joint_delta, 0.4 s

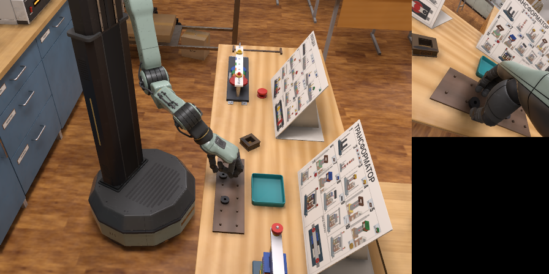R joints 37 19 89 29 -85 -49, 592 -255 45, 0 0 -100, 97 26 0, 38, tips 20 28 149, 30 85 150, 8 85 150, -13 48 80. Torso joints 681. Base. Camera 983 -1142 1053, -35 66 -66, 88 48 2

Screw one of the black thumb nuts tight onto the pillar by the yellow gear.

R499496477501525488488t500505500i500492500m500493500r500500500 B500500500
